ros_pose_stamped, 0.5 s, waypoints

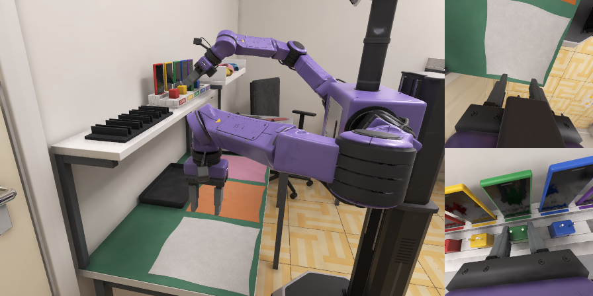R 653 -192 1112, 71 -1 -71, -1 -100 0, 35. L 454 315 882, 1 0 -100, -100 2 -1, 48. Base. Camera 310 873 1254, 18 -92 -35, -98 -19 2
right_pose: {position: {x: 0.6529, y: -0.1924, z: 1.1124}, orientation: {x: 0.924, y: -0.005, z: 0.383, w: 0.003}}
right_gripper: {position: 0.0353}
left_pose: {position: {x: 0.4540, y: 0.3148, z: 0.8820}, orientation: {x: -0.700, y: 0.714, z: -0.002, w: 0.004}}
left_gripper: {position: 0.0483}
base: {forward: 0.0000, left: 0.0000, turn_left: 0.000}

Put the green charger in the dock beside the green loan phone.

right_pose: {position: {x: 0.6526, y: -0.1927, z: 1.1013}, orientation: {x: 0.924, y: -0.005, z: 0.383, w: 0.003}}
right_gripper: {position: 0.0003}
left_pose: {position: {x: 0.4542, y: 0.3150, z: 0.8817}, orientation: {x: -0.700, y: 0.714, z: -0.002, w: 0.004}}
